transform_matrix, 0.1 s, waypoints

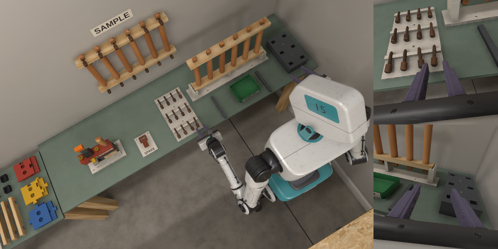R 421 -297 134, 95 17 -26, 17 -98 0, 70. L 439 326 49, 77 0 -64, 0 -100 0, 32. Base. Camera -54 480 1631, 33 -6 -94, -48 -87 -12
right matrix: 0.257 0.173 0.951 0.421 0.044 -0.985 0.167 -0.297 0.965 -0.001 -0.261 0.134; gripper: 0.070
left matrix: 0.644 0.001 0.765 0.439 0.002 -1.000 -0.001 0.326 0.765 0.002 -0.644 0.049; gripper: 0.032
base: 0.000 0.000 0.000

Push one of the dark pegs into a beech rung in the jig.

left matrix: 0.642 -0.084 0.762 0.451 -0.054 -0.996 -0.064 0.332 0.764 0.000 -0.645 0.040; gripper: 0.023
base: 0.000 0.000 -0.001
